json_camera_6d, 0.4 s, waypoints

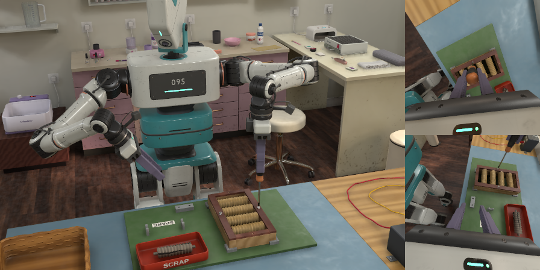R -143 123 1559, 62 64 46, 24 40 -88, 43. L 179 96 1489, 3 91 42, -5 42 -91, 29. Base. Camera 927, -3 -91 -42
{"right": {"position": [-0.143, 0.123, 1.559], "rotation": [0.750, -0.655, -0.093, 0.242, 0.401, -0.883], "gripper": 0.043}, "left": {"position": [0.179, 0.096, 1.489], "rotation": [0.998, -0.004, -0.056, -0.049, 0.416, -0.908], "gripper": 0.029}, "base": [0.000, 0.000, 0.000]}

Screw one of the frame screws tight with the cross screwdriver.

{"right": {"position": [-0.143, 0.123, 1.559], "rotation": [0.749, -0.655, -0.093, 0.242, 0.401, -0.884], "gripper": 0.043}, "left": {"position": [0.178, 0.096, 1.489], "rotation": [0.669, -0.328, 0.667, 0.743, 0.263, -0.616], "gripper": 0.000}, "base": [0.000, 0.000, 0.000]}
